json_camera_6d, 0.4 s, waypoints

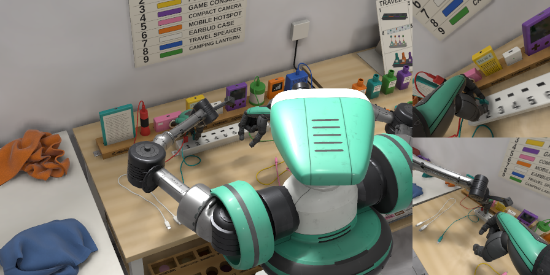R 123 6 1704, -31 87 39, -69 -49 53, 14, tips 15 27 124, 15 68 126, 7 43 74, -10 40 66, -22 39 60. L -39 -10 1900, 4 69 72, 56 58 -59, 2, tips 14 -34 124, 16 -58 125, 7 -43 70, -10 -40 61, -21 -39 56. Base. Camera 1324, 1 -74 -67
{"right": {"position": [0.123, 0.006, 1.704], "rotation": [-0.652, 0.108, -0.750, -0.693, -0.486, 0.532], "gripper": 0.014, "thumb": [0.015, 0.027, 0.124], "index": [0.015, 0.068, 0.126], "middle": [0.007, 0.043, 0.074], "ring": [-0.010, 0.040, 0.066], "little": [-0.022, 0.039, 0.060]}, "left": {"position": [-0.039, -0.010, 1.900], "rotation": [0.824, -0.433, 0.364, 0.564, 0.582, -0.586], "gripper": 0.002, "thumb": [0.014, -0.034, 0.124], "index": [0.016, -0.058, 0.125], "middle": [0.007, -0.043, 0.070], "ring": [-0.010, -0.040, 0.061], "little": [-0.021, -0.039, 0.056]}, "base": [0.000, 0.000, 0.000]}

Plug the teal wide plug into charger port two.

{"right": {"position": [0.123, 0.006, 1.704], "rotation": [-0.652, 0.108, -0.750, -0.693, -0.486, 0.533], "gripper": 0.014, "thumb": [0.015, 0.027, 0.124], "index": [0.015, 0.067, 0.126], "middle": [0.006, 0.044, 0.074], "ring": [-0.010, 0.040, 0.066], "little": [-0.021, 0.039, 0.060]}, "left": {"position": [-0.038, -0.026, 1.878], "rotation": [0.825, -0.432, 0.365, 0.564, 0.581, -0.587], "gripper": 0.012, "thumb": [0.015, -0.028, 0.124], "index": [0.015, -0.066, 0.125], "middle": [0.006, -0.044, 0.076], "ring": [-0.010, -0.041, 0.065], "little": [-0.021, -0.040, 0.059]}, "base": [0.000, 0.000, 0.000]}
